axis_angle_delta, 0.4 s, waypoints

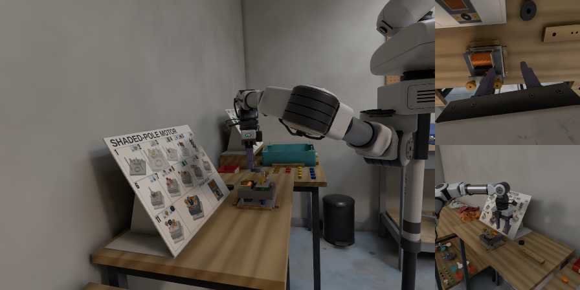R 640 -40 116, 0 0 -100, 15 -99 0, 54. Base. Camera 470 806 304, 32 -94 -13, -95 -31 -7

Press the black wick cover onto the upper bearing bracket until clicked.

position: 7.9 -4.8 -4.0; rotation: 0.00 -0.01 1.00 40.2
base: 0.0 0.0 0.0
